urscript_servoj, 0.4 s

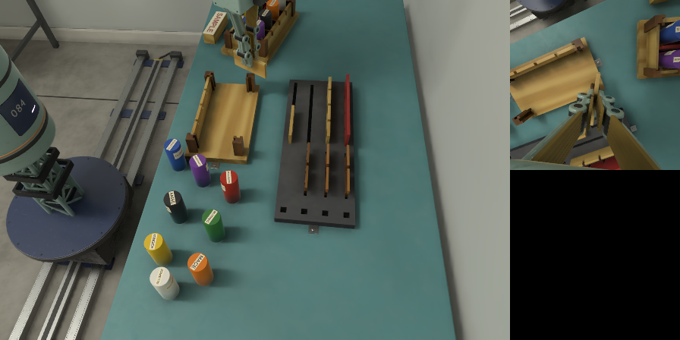R joints -9 41 103 0 36 38, 799 124 121, 1 0 -100, 49 87 1, 5. Torso joints 155. Camera 968 -684 775, -13 56 -82, 99 14 -5
servoj([-0.1603, 0.7081, 1.7916, -0.0017, 0.6288, 0.6711])
rq_move(247)
set_torso([0.155])

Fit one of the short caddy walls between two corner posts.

servoj([-0.1714, 0.6698, 1.8685, -0.0041, 0.6012, 0.3774])
rq_move(255)
